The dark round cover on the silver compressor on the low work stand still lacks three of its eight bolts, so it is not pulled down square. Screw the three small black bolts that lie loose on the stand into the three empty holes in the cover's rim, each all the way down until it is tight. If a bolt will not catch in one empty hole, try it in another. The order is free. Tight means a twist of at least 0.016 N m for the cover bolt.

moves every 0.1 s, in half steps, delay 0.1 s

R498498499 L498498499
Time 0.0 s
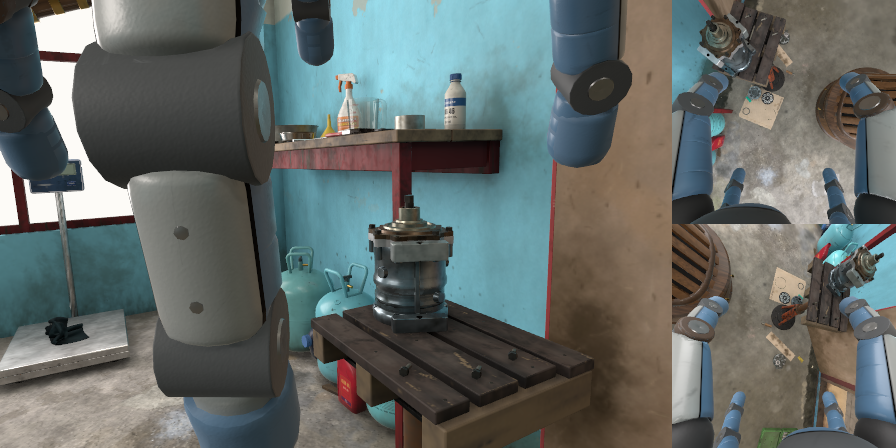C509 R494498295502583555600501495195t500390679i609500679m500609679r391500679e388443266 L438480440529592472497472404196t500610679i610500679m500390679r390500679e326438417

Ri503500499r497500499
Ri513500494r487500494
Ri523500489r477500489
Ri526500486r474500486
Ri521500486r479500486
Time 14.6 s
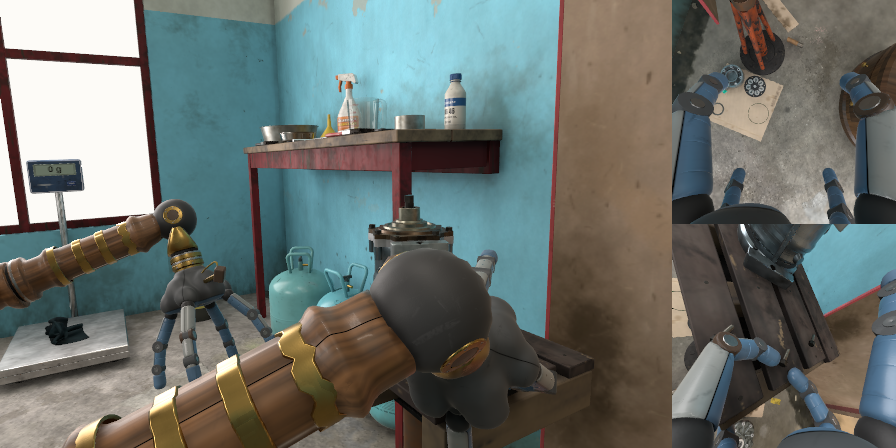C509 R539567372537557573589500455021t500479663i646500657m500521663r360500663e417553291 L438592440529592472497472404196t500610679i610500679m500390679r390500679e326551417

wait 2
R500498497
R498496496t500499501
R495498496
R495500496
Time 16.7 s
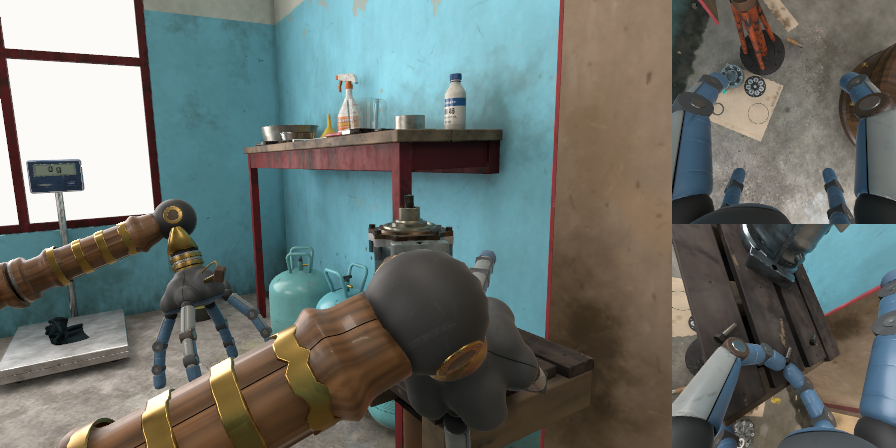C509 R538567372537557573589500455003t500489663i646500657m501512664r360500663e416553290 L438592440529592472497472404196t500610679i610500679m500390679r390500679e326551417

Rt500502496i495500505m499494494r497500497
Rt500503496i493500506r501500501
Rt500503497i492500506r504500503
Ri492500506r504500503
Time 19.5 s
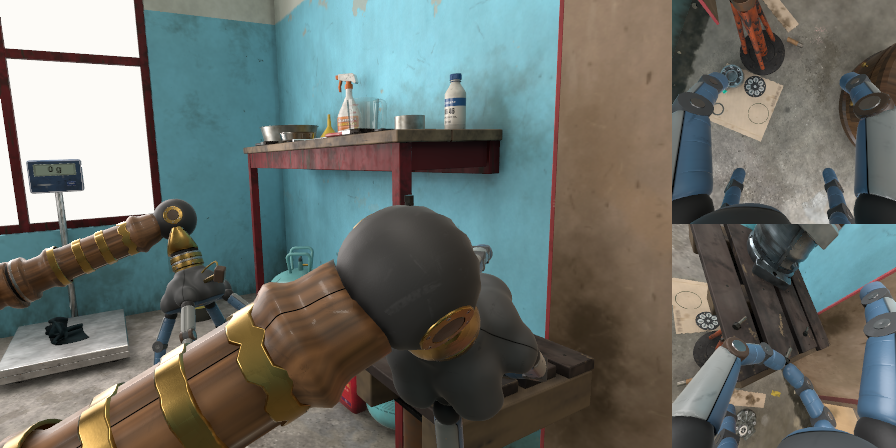C509 R533558363537558573589500455003t500489663i631500669m500511663r367500668e413554287 L438592441529592472497472404196t500610679i610500679m500390679r390500679e326551417

R497456495489490491500t500503498m500497498r503500502
R495438493485486487500
R494422495478480479500
R493414499474474475500
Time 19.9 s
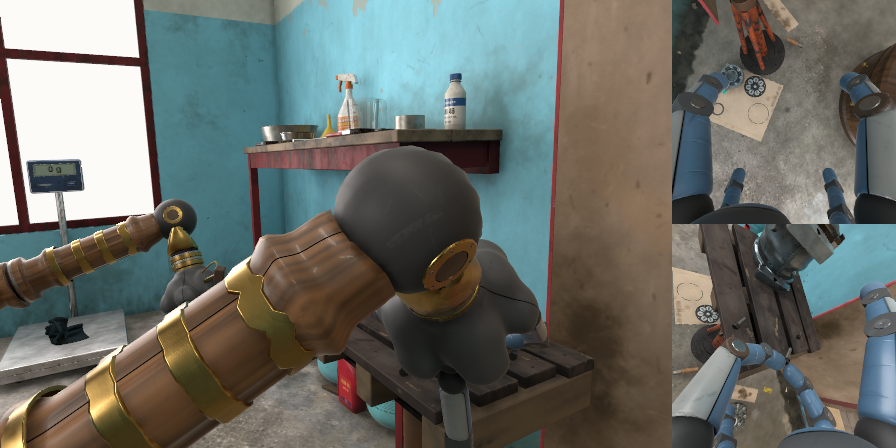C509 R533549362536560571592490462003t500489663i631500669m500512663r367500668e417553289 L438592440529592472497472404196t500610679i610500679m500390679r390500679e326551417

R492412509469468474500i499500501m500496497r502500501
R490420521465462473500i497500502r504500502
R489430532462456471500t500504497i495500503m500495496r505500503
R487440544459450468500i494500503r506500504
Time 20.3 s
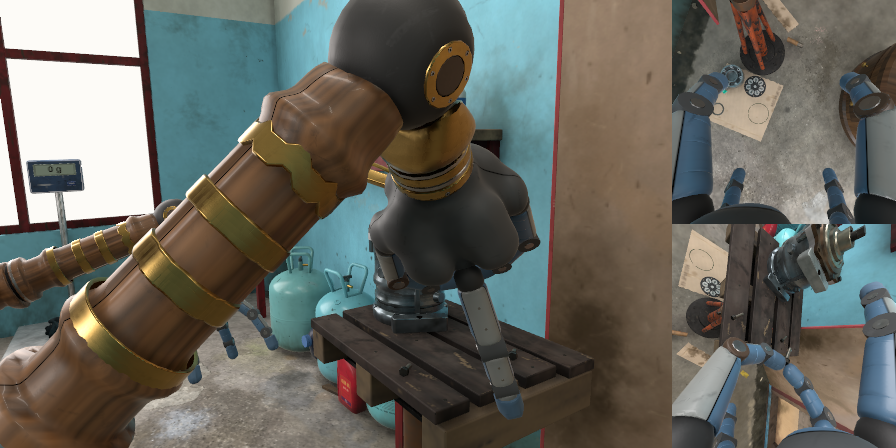C509 R531534363534567566594469484003t500489663i631500669m500512663r369500669e429549297 L438592440529592472497472404196t500610679i610500679m500390679r390500679e326551417

R489444551458448470500i495500503r506500503
R489448551459448471500i496500503m500494496r505500503
R489460538467460477500i497500502
R491474526477472484500
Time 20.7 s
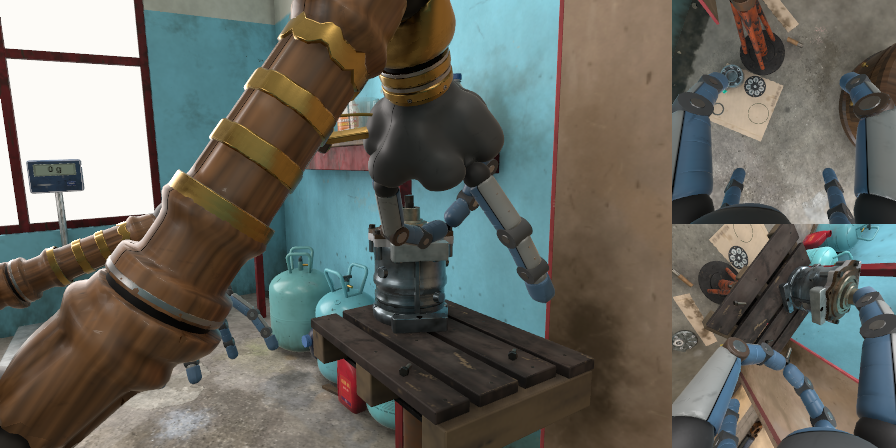C509 R528520374527580554578449537003t500489663i624500673m500512663r377500673e445540307 L438592441529592472497472404196t500610679i610500679m500390679r390500679e326551417

R493478520483478489500
R495478522485478487500e543478489
R494478523483476486500e559472461
R491478529480468483500e571462455
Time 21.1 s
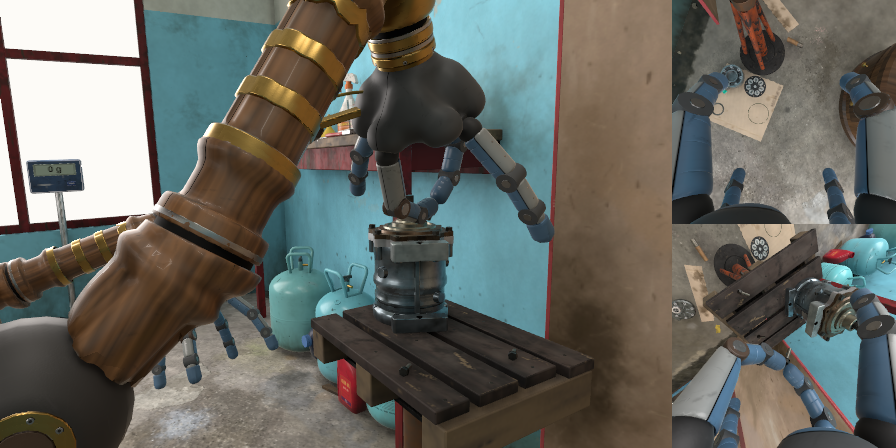C509 R527516378527584547564448556003t500489663i622500674m500512663r378500674e453535309 L438592441529591472497472404196t500610679i610500679m500390679r390500679e326551417

R489476538475460479500e576452465
R487480544472452477500e568448481
R485482550472444477500e554450501
R483488554472438477500
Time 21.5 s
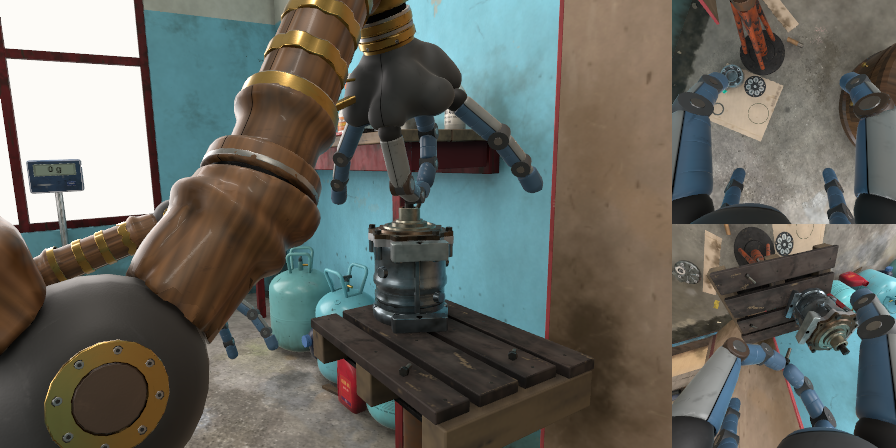C509 R525511387529588537534454582003t500489663i622500674m500512663r378500674e468526301 L438592441529592472497472404196t500610679i610500679m500390679r390500679e326551417

R485494555474436475500
R485496555474436475500
R483498554475436477500
R485504550477440478500
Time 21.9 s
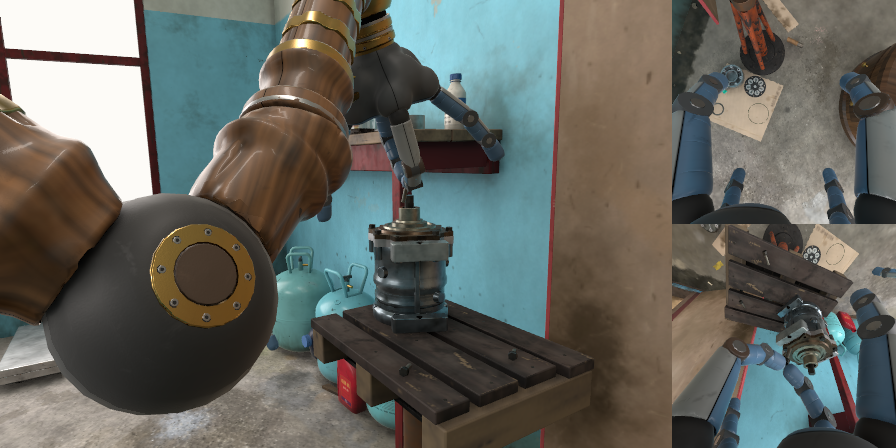C509 R522510399529591531483473595003t500489663i622500674m500512663r378500674e476516305 L438592441529592472497472404196t500610679i610500679m500390679r390500679e326551417

R490510544480448480500
R495518535484460484500
R499524526487468487500
R501528517491478492500
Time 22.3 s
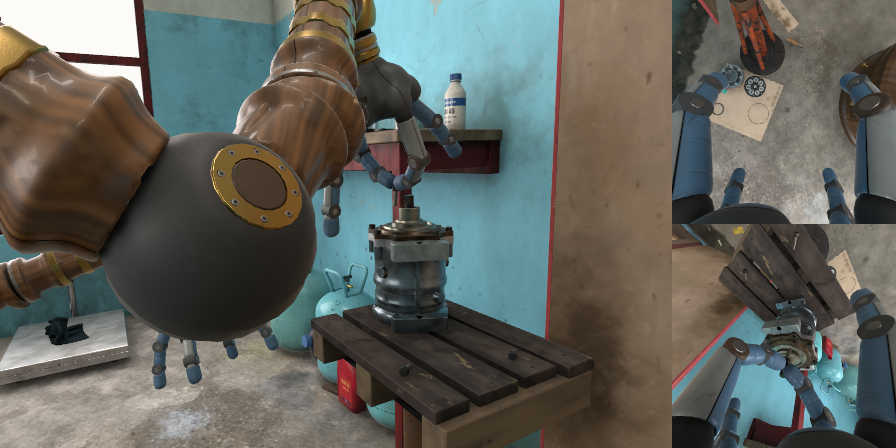C509 R520512409531591528444494583003t500489663i622500674m500512663r378500674e481509307 L438592441529591472497472404196t500610679i610500679m500390679r390500679e326551417

R505528509495486493500
R503522503498492496500
R503514500498496499500
R500506500m500495497
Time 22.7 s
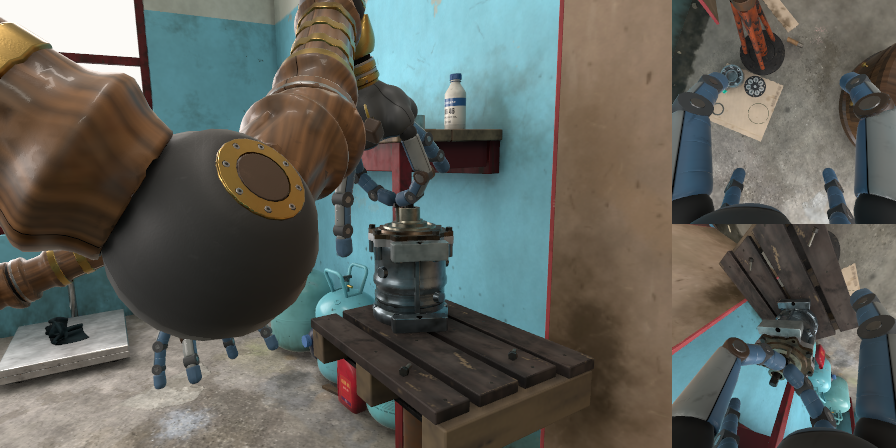C509 R521518412532591526434501575003t500489663i622500674m500512663r378500674e481509307 L438592441529591472497472404196t500610679i610500679m500390679r390500679e326551417

R500502500t500502498i503500498m500497498r497500498
R500500497501500498500i506500497r494500497
R500498497i507500496r493500496
Ri506500497r494500497
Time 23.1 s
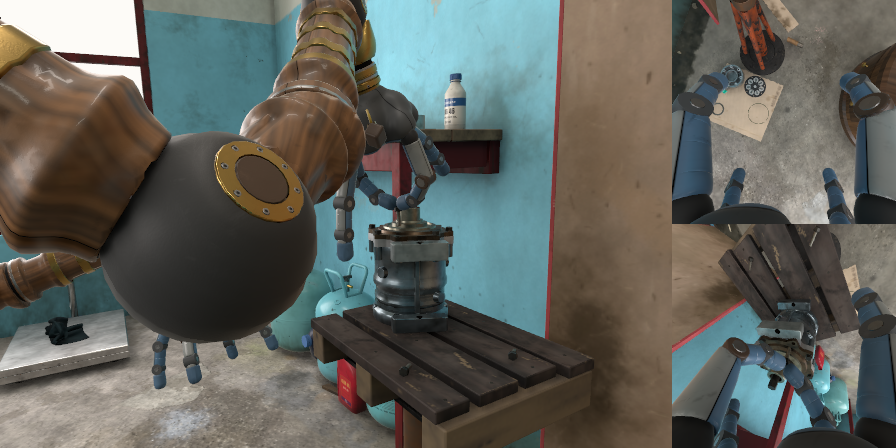C509 R521520412532591526433502575003t500489663i624500673m500512664r375500673e481510307 L438592441529591472497472404196t500610679i610500679m500390679r390500679e326551417

hold
R498500499500500503500
R500508503496500507500i501500499m501496497r499500499
R500514506494500513500
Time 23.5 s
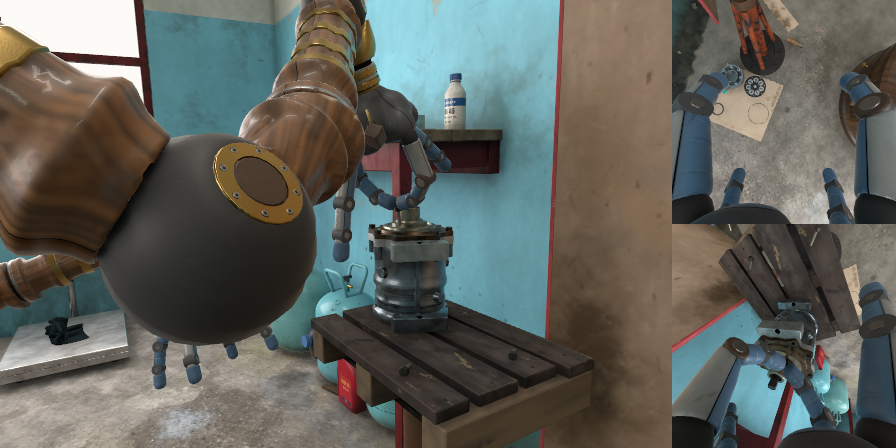C509 R521520412532591526433502575003t500489663i631500670m500512664r369500670e481510307 L438592441529591472497472404196t500610679i610500679m500390679r390500679e326551417

R500512506494500513500
R500506503496500507500
R500502500
hold
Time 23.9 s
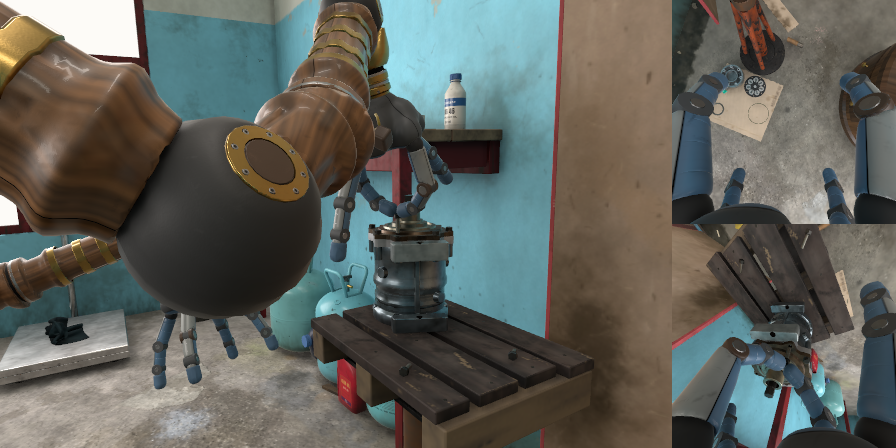C509 R521523413524594523433499575003t500489663i631500669m500512664r369500669e481507310 L438592441529592472497472404196t500610679i610500679m500390679r390500679e326551417

hold
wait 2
R500500497
R501502498
hold
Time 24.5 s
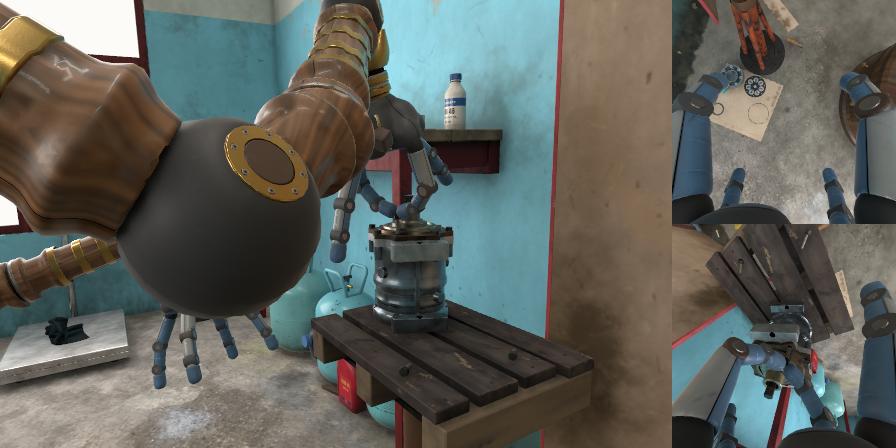C509 R521523413524594522433499575003t500489663i631500669m500512664r369500669e481508310 L438592441529591472497472404196t500610679i610500679m500390679r390500679e326551417

R500500500
R500500500
R500502500
hold
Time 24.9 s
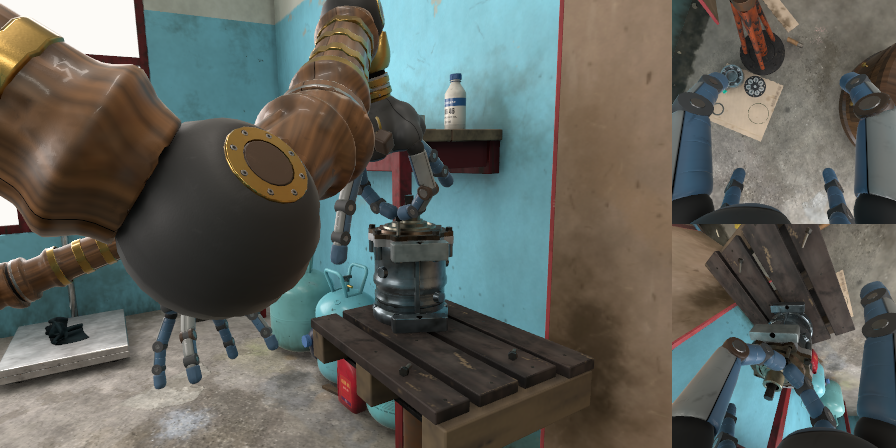C509 R521524414524594522433499575003t500489663i631500669m500512664r369500669e481508310 L438592441529591472497472404196t500610679i610500679m500390679r390500679e326551417

R498500499
R498502499
R500502497
R498502496
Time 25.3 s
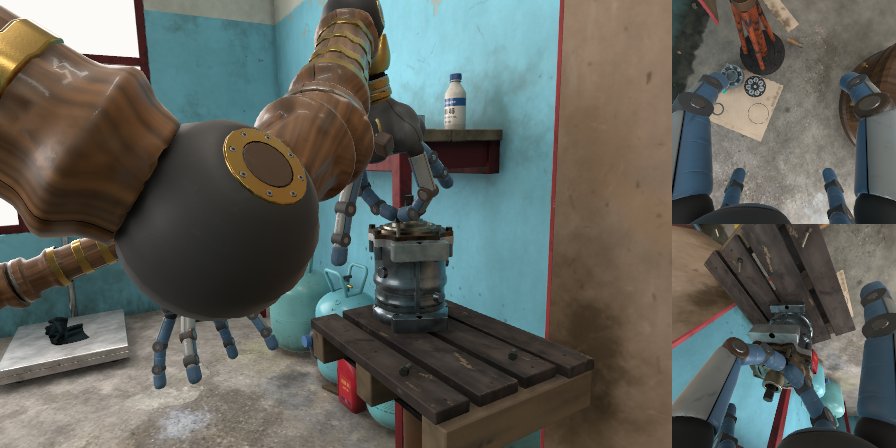C509 R521524414524594522433499575003t500489663i631500669m501512664r369500669e481508310 L438592441529591472497472404196t500610679i610500679m500390679r390500679e326551417

R498502496
R500504497
R500504497
R500504497
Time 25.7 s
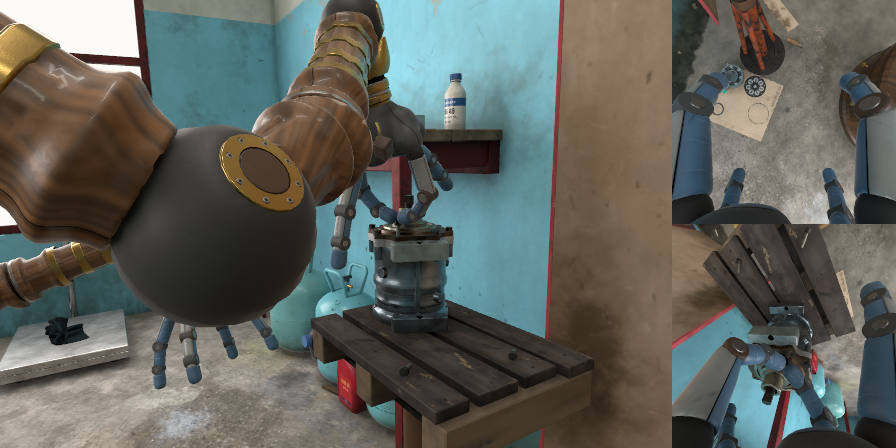C509 R521525414524594522433499575003t500489663i631500669m501512664r369500669e481509310 L438592441529591472497472404196t500610679i610500679m500390679r390500679e326551417

R498502499
hold
hold
hold
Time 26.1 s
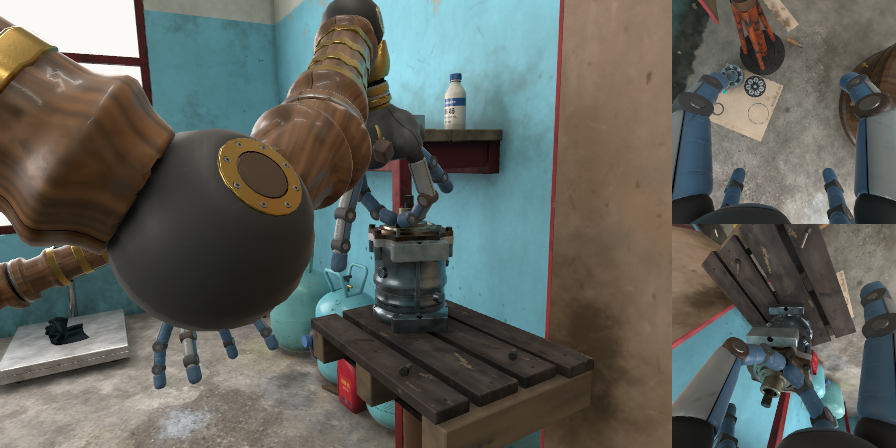C509 R521526414524594522433499575003t500489663i631500669m501512663r369500669e480509309 L438592441529591472497472404196t500610679i610500679m500390679r390500679e326551417

R500500497
R501500496
hold
hold
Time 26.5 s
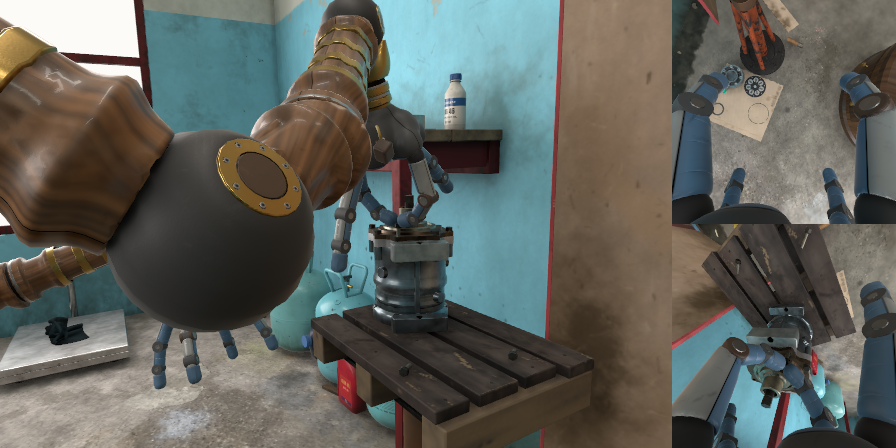C509 R521526413524594522433499575003t500489663i631500669m501512663r369500669e480509309 L438592441529591472497472404196t500610679i610500679m500390679r390500679e326551417

hold
R503498497
R504498495
R505498497
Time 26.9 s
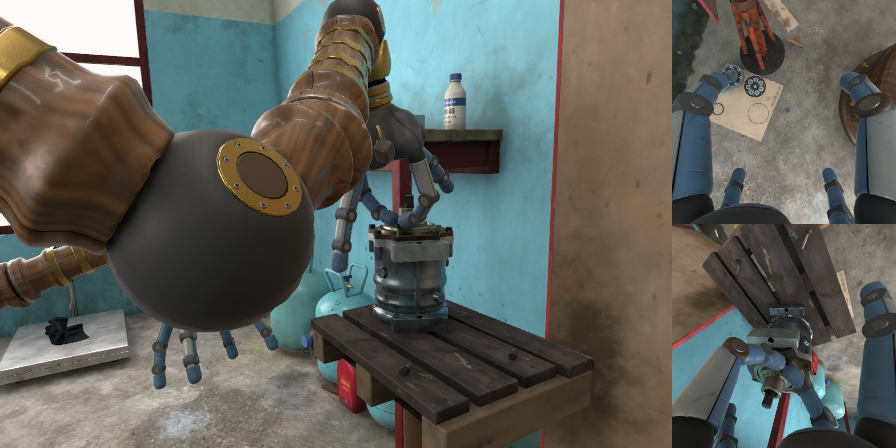C509 R522526413524594522433499575003t500489663i631500669m501512663r369500669e480509309 L438592441529591472497472404196t500610679i610500679m500390679r390500679e326551417

R504498501
R502498504
R498498506
R493496505
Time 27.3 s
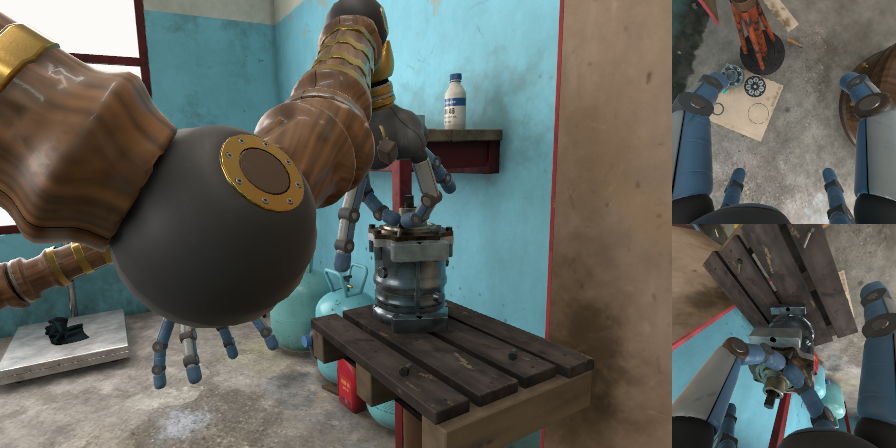C509 R522526414524595522433499575003t500489663i631500669m501512663r369500669e481509309 L438592441529591472497472404196t500610679i610500679m500390679r390500679e326551417

R492496504
R490498499
R490500497t500502499m499496497
R492500494
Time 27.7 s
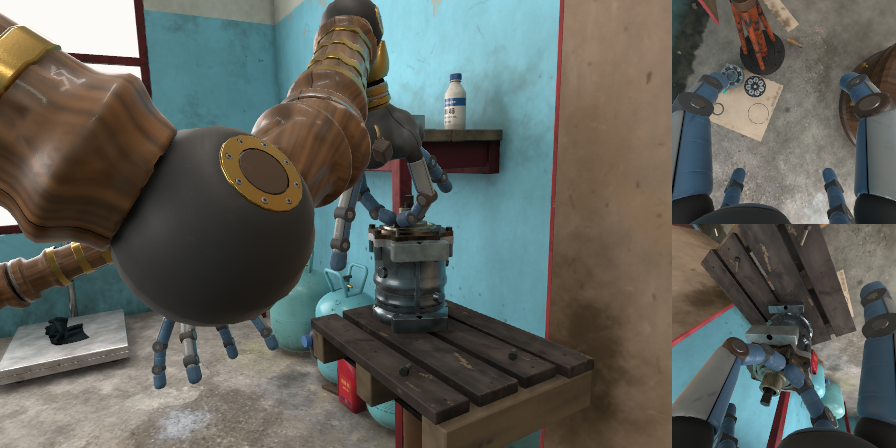C509 R521526414524594522433499575003t500489663i631500669m501512663r369500669e480509310 L438592441529591472497472404196t500610679i610500679m500390679r390500679e326551417

R495498491
R498498490
R501498490500500503500
R505500491
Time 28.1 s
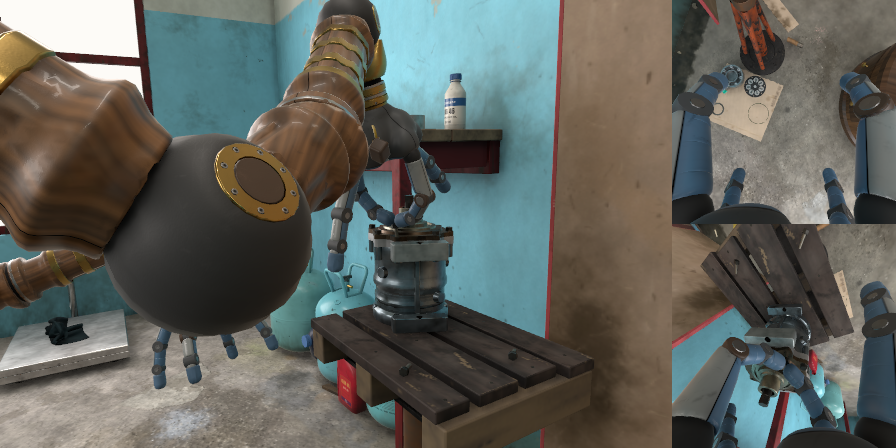C509 R520526413524594523433499575003t500489663i631500669m501512663r369500669e480510309 L438592441529591472497472404196t500610679i610500679m500390679r390500679e326551417

R508500494500500500500
R508498496
R510498498
R510500501m498495497
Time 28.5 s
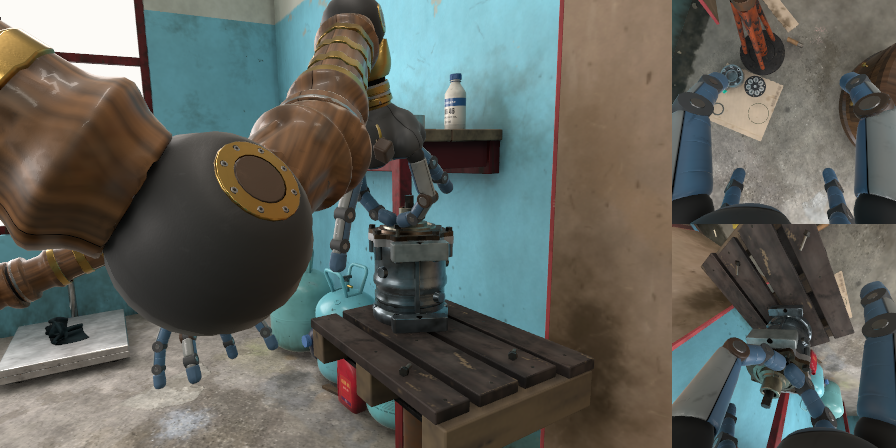C509 R521526413523595523433499574003t500490662i631500669m502513664r369500669e480510309 L438592441529591472497472404196t500610679i610500679m500390679r390500679e326551417

R507498504i499500501m498494496r501500501
R503498503i497500502m498493495r503500502 L498498499
R497498500i495500503m498492494r505500503
R496498499t500502499m498492495
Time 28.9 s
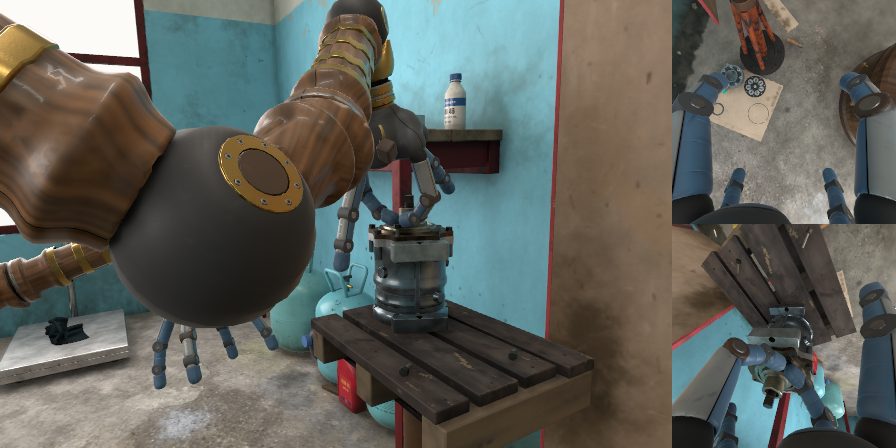C509 R522526414523595522433499575003t500490662i630500670m501513663r370500670e480509309 L438592441529591472497472404196t500610679i610500679m500390679r390500679e326551417

R494498498t500502499i496500502m499493495r504500502
Rt500501499i499500500m500495496r501500501
Ri502500499r498500499 L500498497
R500500497t500502498i504500498m501496497r496500498
Ri504500498r497500498
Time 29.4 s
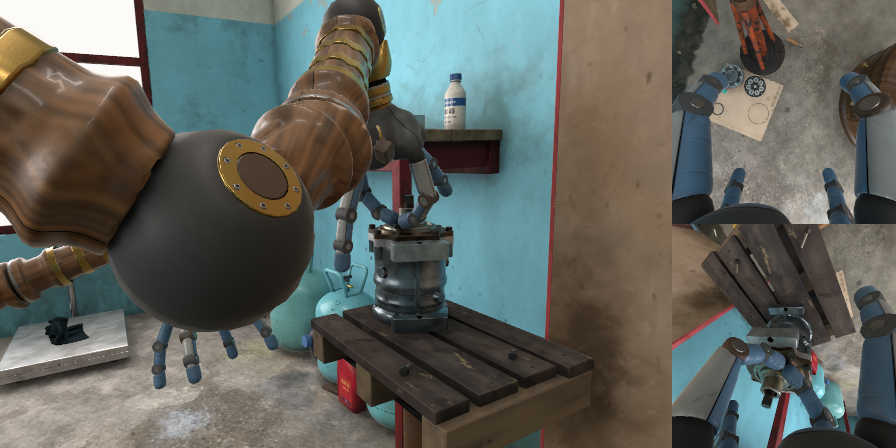C509 R521526414523595522433499575003t500488664i627500671m500511663r373500671e480509309 L438592440529591472497472404196t500610679i610500679m500390679r390500679e326551417

R500500497
Ri502500499r498500498
hold
Rt500503498i499500500m501495497r500500499
Rr502500502
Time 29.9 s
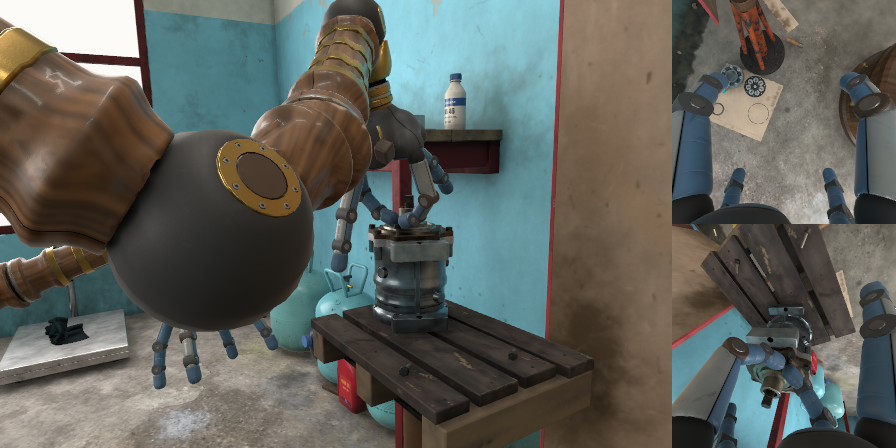C509 R521526414523595522433499575003t500488663i631500669m500511663r370500669e480509309 L438592440529591472497472404196t500610679i610500679m500390679r390500679e326551417

Rt500504497i497500502m501494496r505500503
R501500496i494500503r506500504
Ri493500504r506500503
Rr504500502
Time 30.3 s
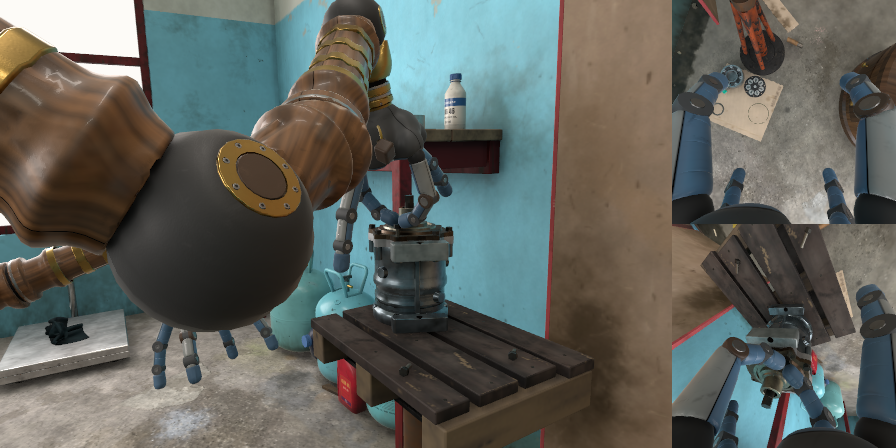C509 R521526413523595523433499574003t500489663i626500672m500511663r375500672e480509309 L438592440529591472497472404196t500610679i610500679m500390679r390500679e326551417

hold
hold
Ri499500501r502500501 L498498499
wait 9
R500500497t500502499m501496498
R498500499t500501500m500499500
R498498499t500499500m500501500
Rt500498500m500502500
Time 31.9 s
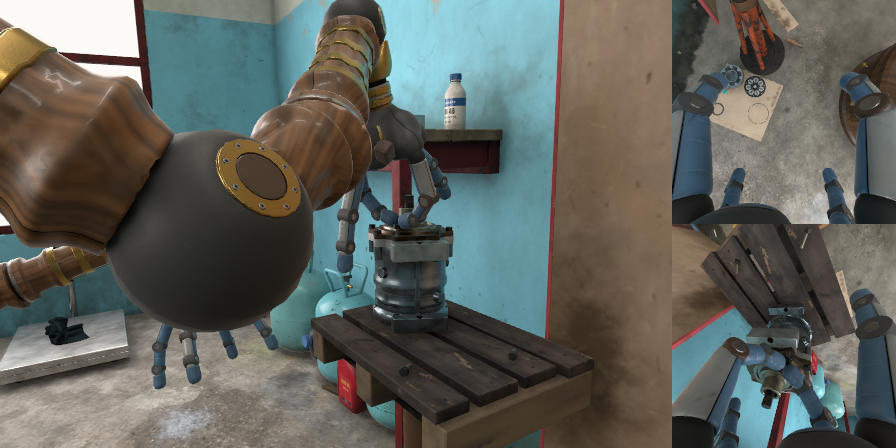C509 R521526413523595522433499575003t500489663i622500675m500512663r379500674e480509309 L438592440529591472497472404196t500610679i610500679m500390679r390500679e326551417

R498494499t500497500m500503500
R498488496500502500500t500496500i510500494m500504500r490500494
R498476493502508501500i516500490r485500491
R499468489505514504500i516500489r484500490e507490501
R501466480508526506500i514500490r488500491e505496497
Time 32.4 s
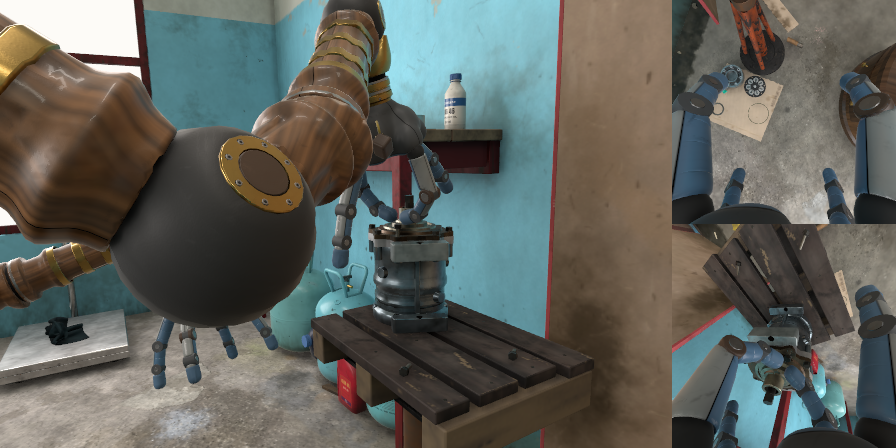C509 R521524413524595522435498576011t500484663i630500670m500515663r371500670e481509310 L438592441529591472497472404196t500610679i610500679m500390679r390500679e326551417

R507468470512540510500i509500492r490500492
R513474459517552514500i506500495r492500494
R519482453520562517500
R522490448523568519500i502500498
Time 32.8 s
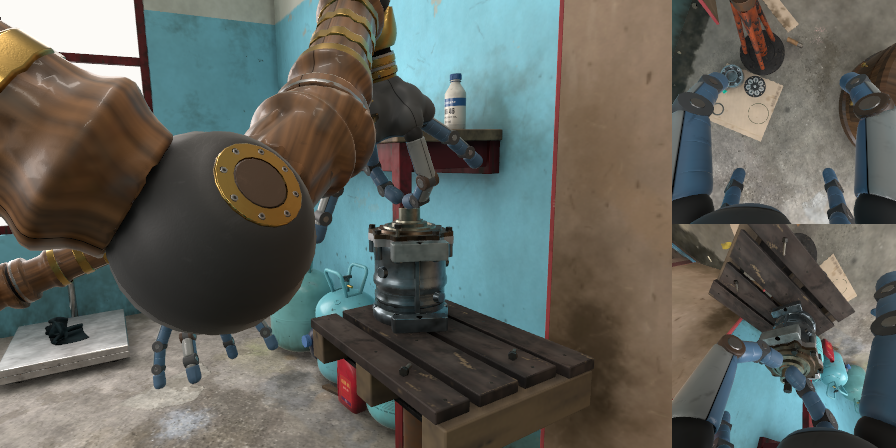C509 R523517407523594524460486591012t500484663i644500659m500516663r356500659e480510308 L438592440529591472497472404196t500610679i610500679m500390679r390500679e326551417

R526496444523570519500
R528502442522568521500
R527506447525566521500
R527512447528564523500
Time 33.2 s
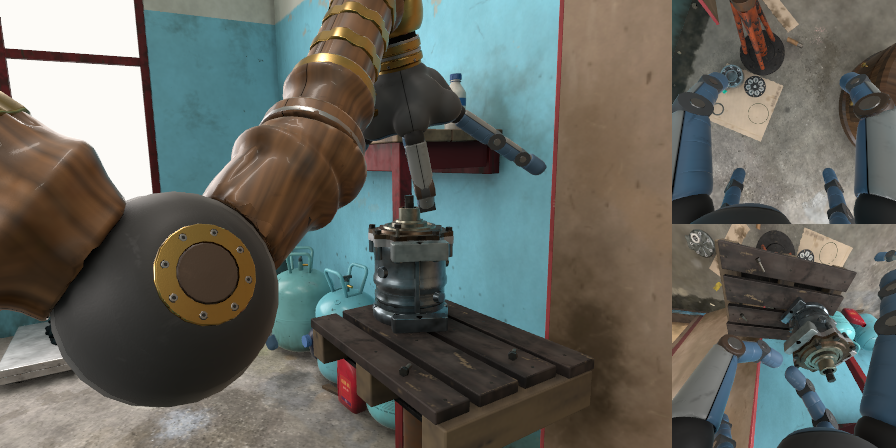C509 R528516395523593529514467594012t500484663i645500658m500516663r354500658e474518305 L438592440529591472497472404196t500610679i610500679m500390679r390500679e326551417

R525516445530562523500
R525524448535560524500
R524532450538558526500
R521536450542558528500
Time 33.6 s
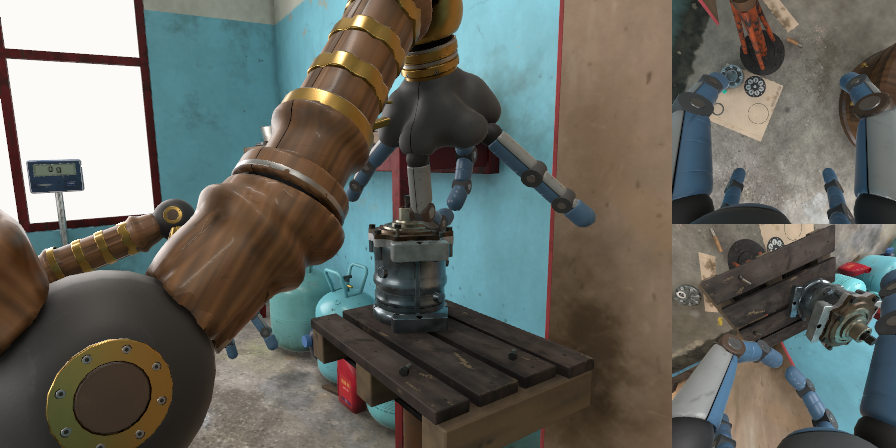C509 R533519386523590538556456570012t500484663i646500657m500516663r354500658e466528301 L438592440529591472497472404196t500610679i610500679m500390679r390500679e326551417

R521538450543558526500
R521538450543556526500
R521540453543556526500
R521544460541552526500
